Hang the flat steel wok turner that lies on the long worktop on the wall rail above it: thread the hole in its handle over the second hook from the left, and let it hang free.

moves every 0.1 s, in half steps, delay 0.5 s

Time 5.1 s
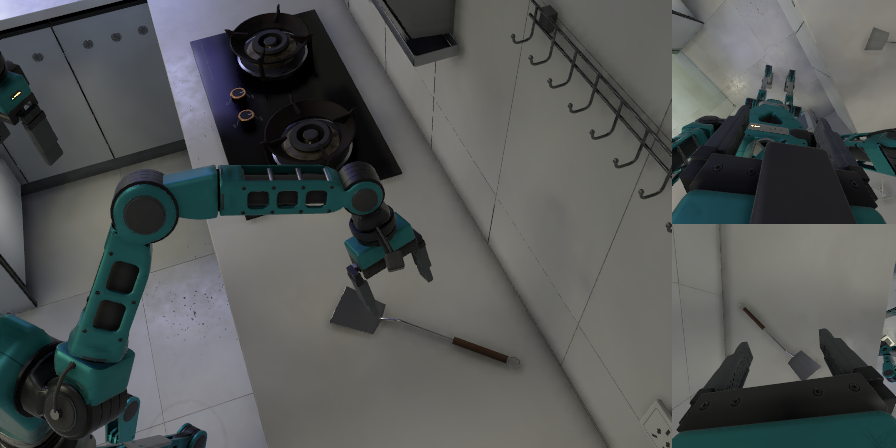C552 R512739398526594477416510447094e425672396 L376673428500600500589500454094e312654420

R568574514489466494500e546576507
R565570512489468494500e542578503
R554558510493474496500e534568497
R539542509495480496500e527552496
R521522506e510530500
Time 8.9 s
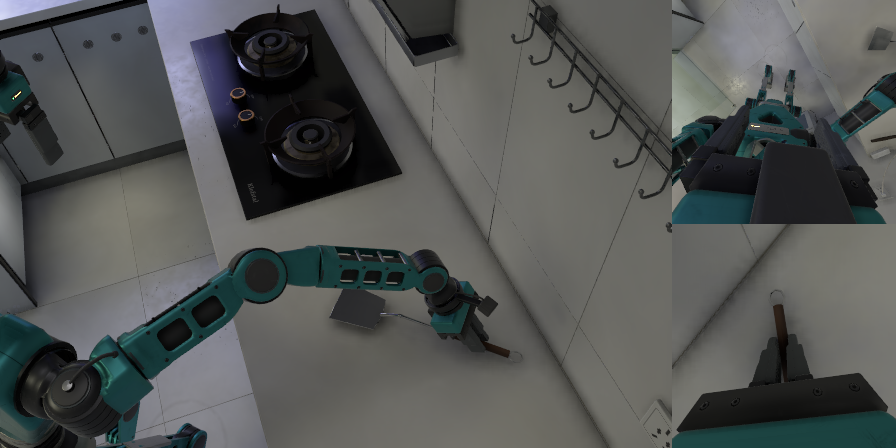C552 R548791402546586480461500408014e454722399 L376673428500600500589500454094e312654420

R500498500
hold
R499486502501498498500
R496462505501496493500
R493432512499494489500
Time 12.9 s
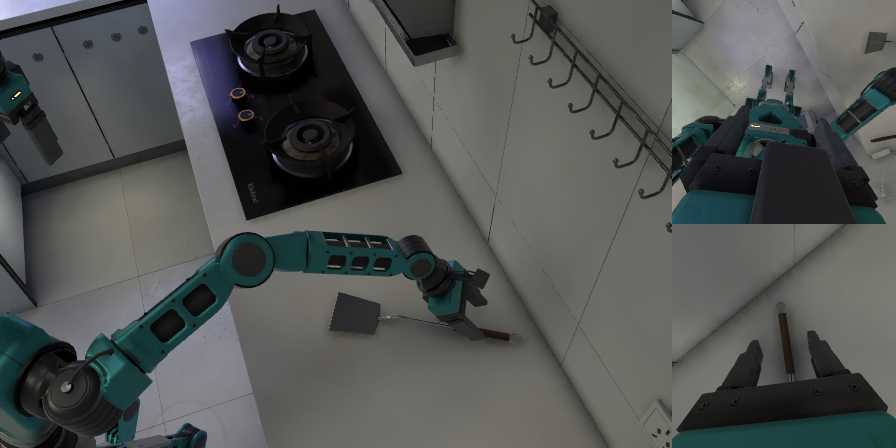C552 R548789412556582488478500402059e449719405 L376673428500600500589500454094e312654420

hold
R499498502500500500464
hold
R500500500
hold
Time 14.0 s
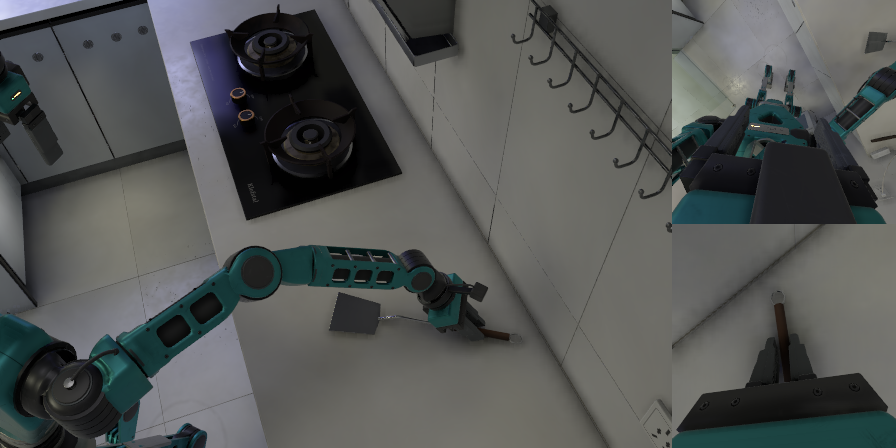C552 R549798412556582488478500402015e451727403 L376673428500600500589500454094e312654420

R500436500e496452499
R498444499e494460501
R498458499e494472501
R500478500
R500492500
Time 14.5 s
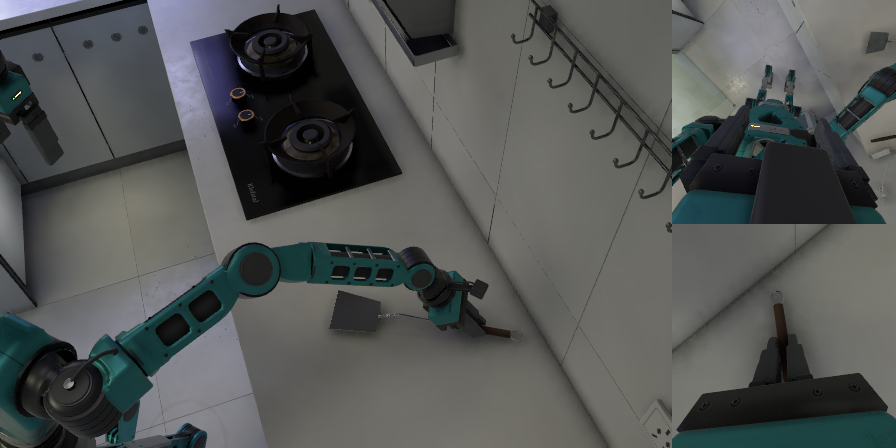C552 R549795412557582488478500402014e450724404 L376673428500600500589500454094e312654420

hold
hold
R497474503503498497500
R495448506502496491500
R491420508502494488500
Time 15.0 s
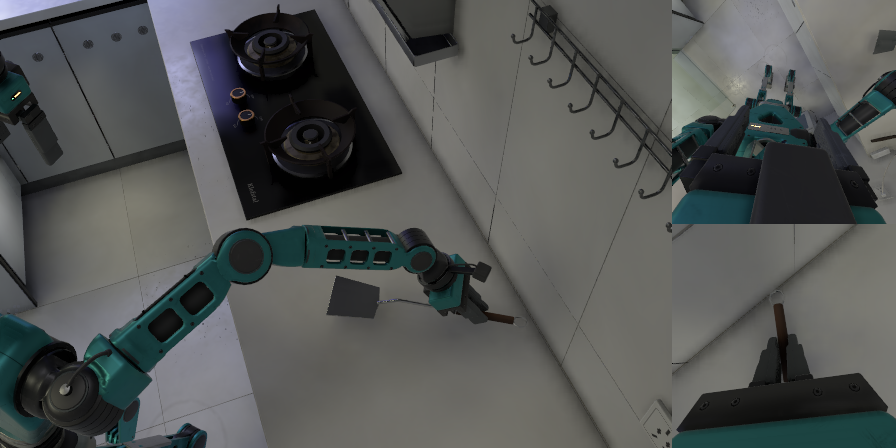C552 R549782412556582487478500402014e449715404 L376673428500600500589500454094e312654420

R490404510501492483500
R490396510502492481500
R488394511502492481500
R488392511502490478500
R488392511503490477500
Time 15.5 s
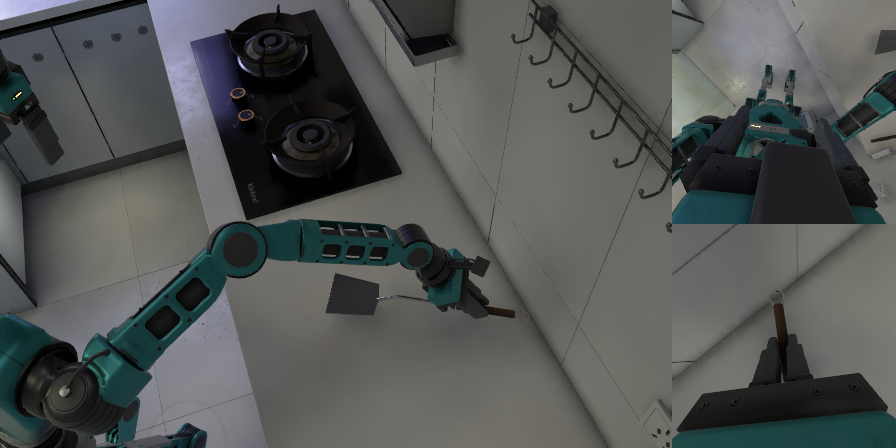C552 R548776412560580489480502402014e446710405 L376673428500600500589500454094e312654420

R487392513503490477500
R486392514501490477500
R484390513502490476500
R484390513503490474500
R484392513503490474500
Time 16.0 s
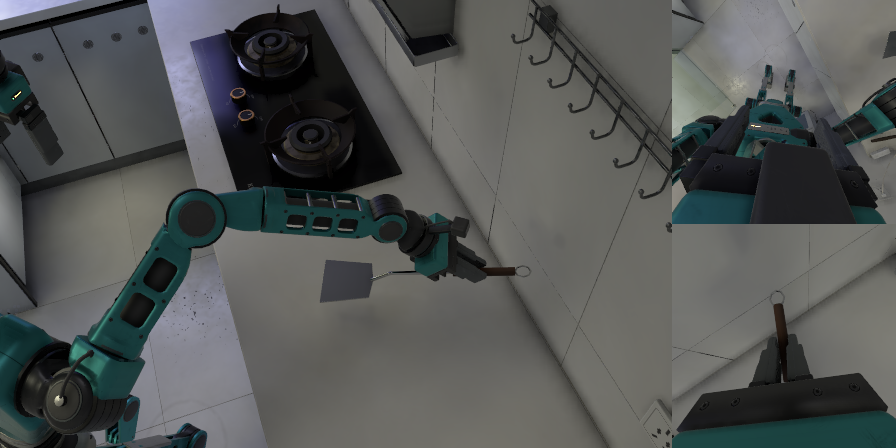C552 R545748415574567496489506401014e434692408 L376673428500600500589500454094e312654420

R483392515503490471500
R482390516503488468500
R482390516503488468500
R480394518503488468500
R479400516501488467500
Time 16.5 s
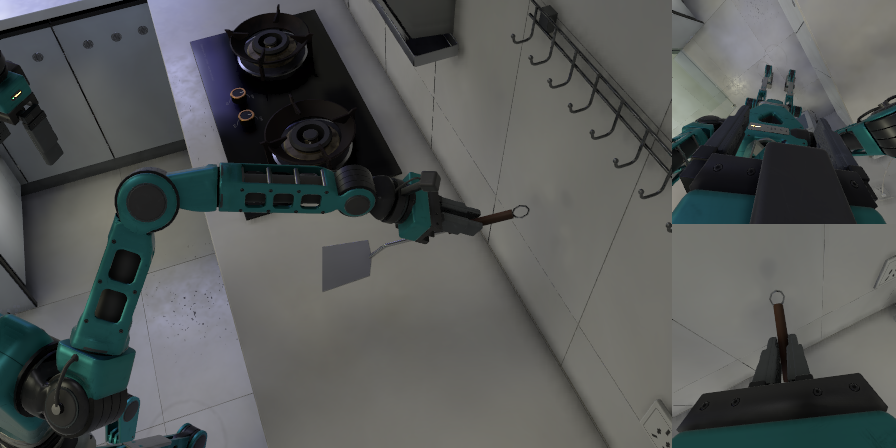C552 R541717419588547506501510400014e421678405 L376673428500600500589500454094e312654420

R476404517501488467500
R476410517503488468500
R476418517503490468500e487484481
R479426516503490468500e492488488
R481444513500492474500
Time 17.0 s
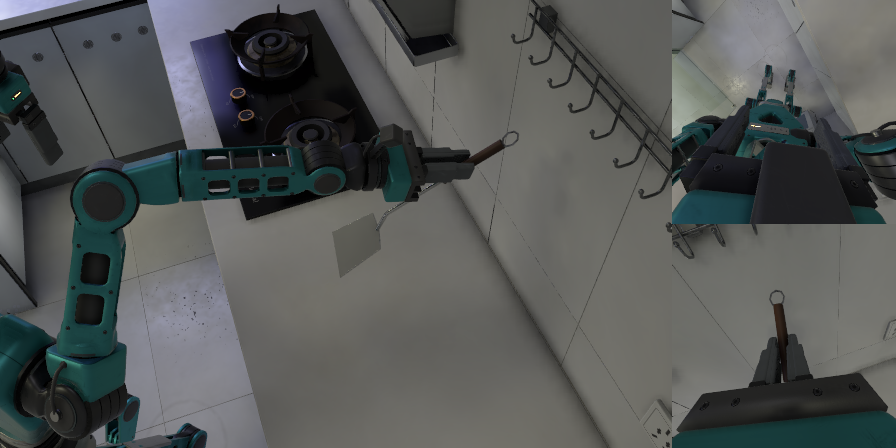C552 R537687423597518517515509402014e412669399 L376673428500600500589500454094e312654420

R486462507500494482500
R493480505500496490500
hold
hold
hold
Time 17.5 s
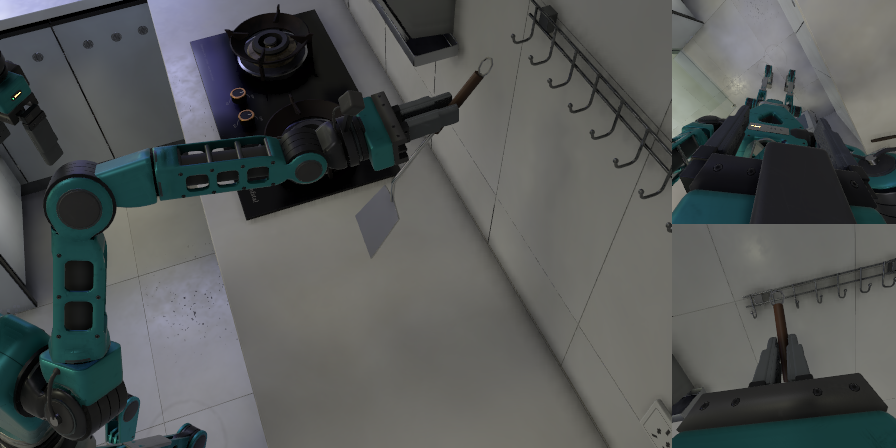C552 R530663428595487527528503404014e407663393 L376673428500600500589500454094e312654420

hold
hold
hold
hold
hold
hold
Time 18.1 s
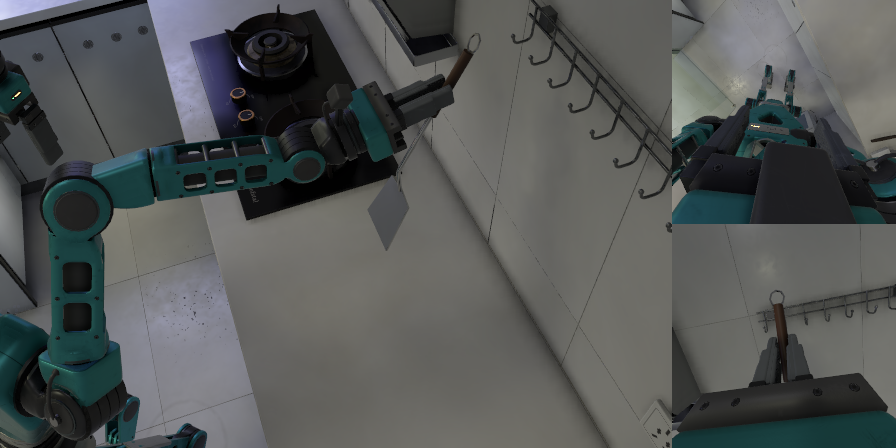C552 R528658429593479530531501405014e407662392 L376673428500600500589500454094e312654420

hold
R516508505
R537520512498500499500
R554532519
R563536521
R559536520
R550532518
R535524511
R522518505
R515512504
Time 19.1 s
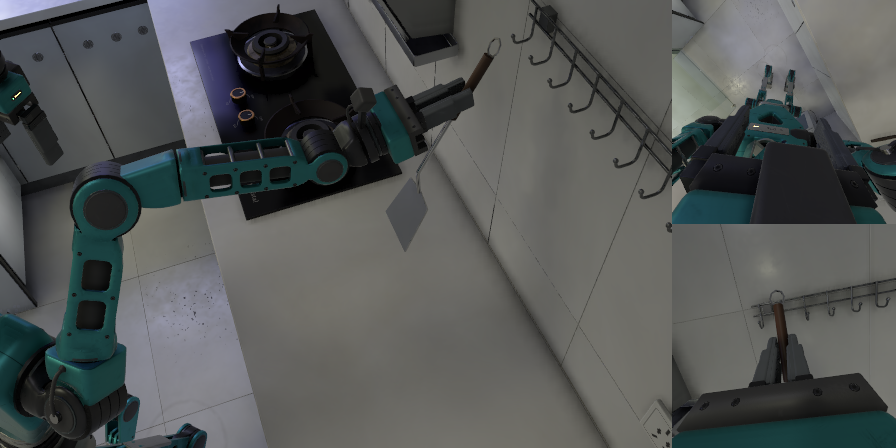C552 R538663432593479530531500405014e414666394 L376673428500600500589500454094e311654420

R512510504
R509510505
R507508504501502498500
R509510502501502496500
R510512503501500493500
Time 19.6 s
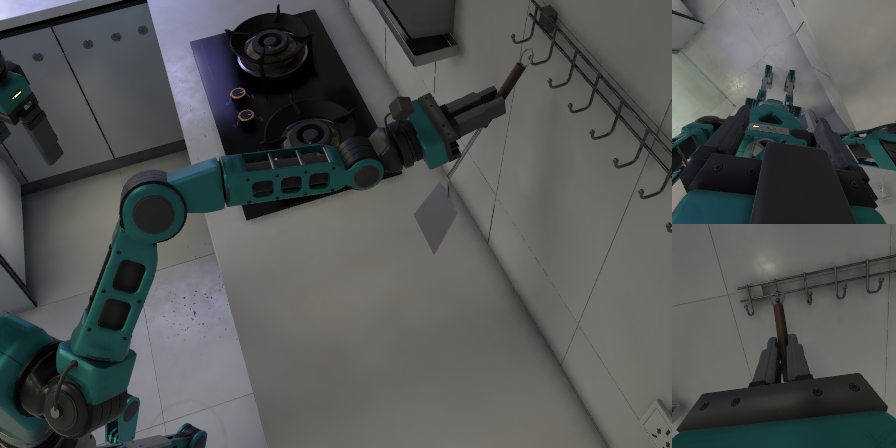C552 R548670435593479530531500405014e427674398 L376673428500600500589500454094e311654420

R513510503504500488500e516530515
R516510505507500482500e524544522
R521510509507500475500e536558519
R526510509508500471500
R526510509508500471500
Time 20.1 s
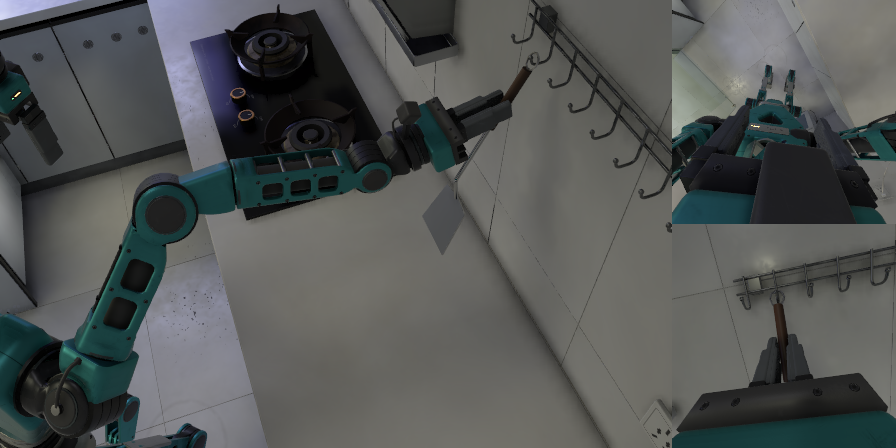C552 R551673436593476529530500405014e430678400 L376673428500600500589500454094e312654420

R522510508510500472500
R516510505508498478500
R510508503505498484500
R504502501502500491500
hold
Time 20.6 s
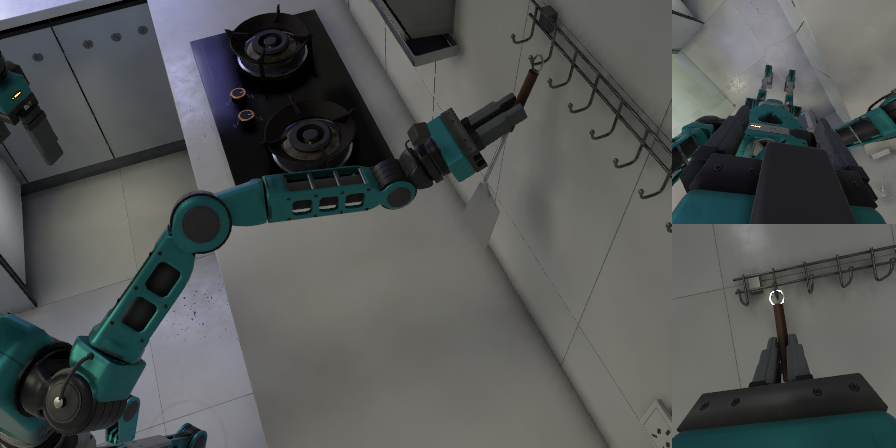C552 R557676438585455527530500405014e438692404 L376673428500600500589500454094e312654420

hold
R500500500500500500522
hold
hold
hold
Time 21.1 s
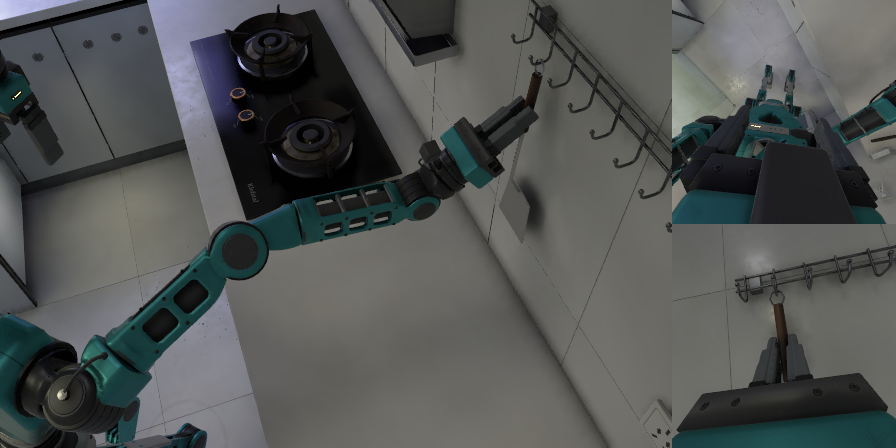C552 R561678439577441525530500405014e449706401 L376673428500600500589500454094e312654420

hold
hold
R496500499500500500512
R479500494
R460498488500500500522
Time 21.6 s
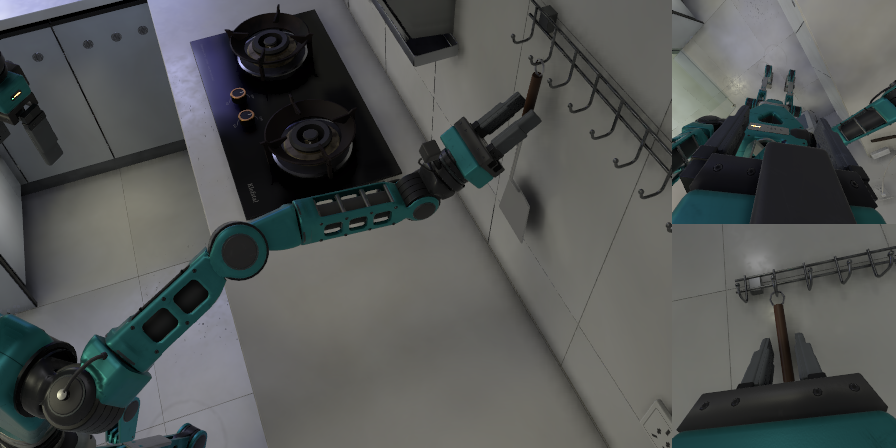C552 R561678439577441525530500405036e449706401 L376673428500600500589500454094e312654420

R441498483
R429498476500500500528
R419498473e419448529
R418500471501500498519e424454520
R431500477
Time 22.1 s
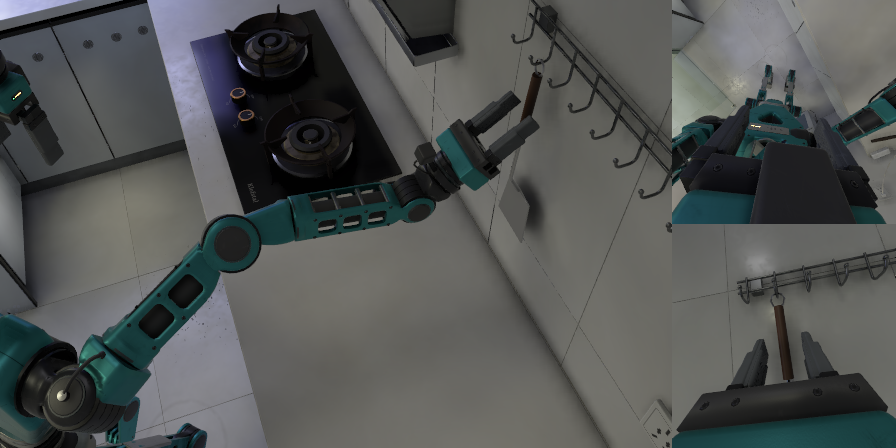C552 R558679438577441525530500405052e447704403 L376673428500600500589500454094e312654420

R451502484
R474500491
hold
hold
hold
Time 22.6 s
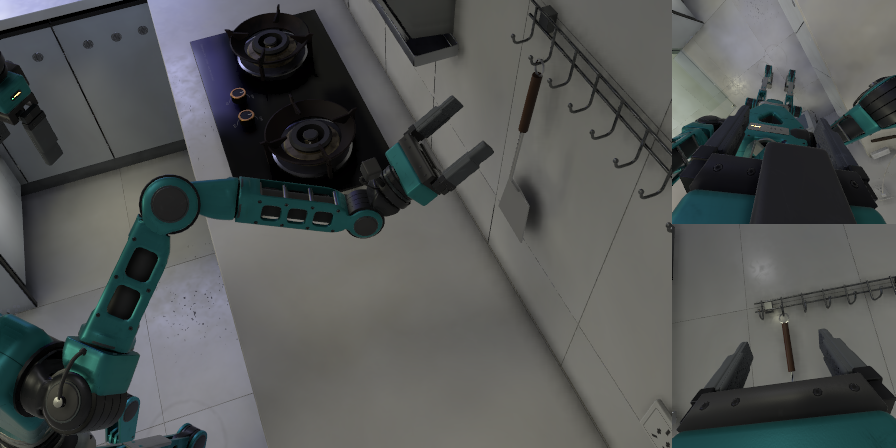C552 R537678432577441525531500405094e426691412 L376673427500600500589500454094e312654420

hold
hold
hold
hold
hold
